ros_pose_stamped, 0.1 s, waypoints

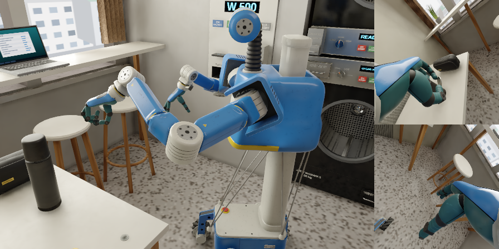R 385 -267 76, -21 0 -98, 98 0 -21, 96, tips 15 -12 123, 21 106 124, 4 106 125. L 646 240 234, 21 7 -97, -96 -15 -22, 10, tips 17 -29 107, 18 -64 108, 6 -44 66. Base. Camera 267 1192 679, 4 -91 -42, -100 -4 0
right_pose: {position: {x: 0.3846, y: -0.2667, z: 0.0764}, orientation: {x: -0.703, y: -0.703, z: 0.075, w: 0.076}}
right_gripper: {position: 0.0960}
right_thumb: {thumb_x: 0.0150, thumb_y: -0.0120, thumb_z: 0.1231}
right_index: {index_x: 0.0212, index_y: 0.1056, index_z: 0.1242}
right_middle: {middle_x: 0.0041, middle_y: 0.1063, middle_z: 0.1253}
left_pose: {position: {x: 0.6457, y: 0.2404, z: 0.2337}, orientation: {x: -0.756, y: 0.645, z: -0.060, w: 0.095}}
left_gripper: {position: 0.0101}
left_thumb: {thumb_x: 0.0172, thumb_y: -0.0286, thumb_z: 0.1068}
left_index: {index_x: 0.0179, index_y: -0.0636, index_z: 0.1082}
left_middle: {middle_x: 0.0065, middle_y: -0.0439, middle_z: 0.0656}
base: {forward: 0.0000, left: 0.0000, turn_left: 0.000}

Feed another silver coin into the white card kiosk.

right_pose: {position: {x: 0.3846, y: -0.2667, z: 0.0768}, orientation: {x: -0.704, y: -0.703, z: 0.073, w: 0.076}}
left_pose: {position: {x: 0.6536, y: 0.1444, z: 0.2933}, orientation: {x: -0.806, y: 0.567, z: -0.170, w: 0.012}}
left_gripper: {position: 0.0000}
left_thumb: {thumb_x: 0.0173, thumb_y: -0.0326, thumb_z: 0.1050}
left_index: {index_x: 0.0189, index_y: -0.0576, index_z: 0.1052}
left_middle: {middle_x: 0.0065, middle_y: -0.0449, middle_z: 0.0636}
base: {forward: 0.0001, left: 0.0002, turn_left: 0.001}
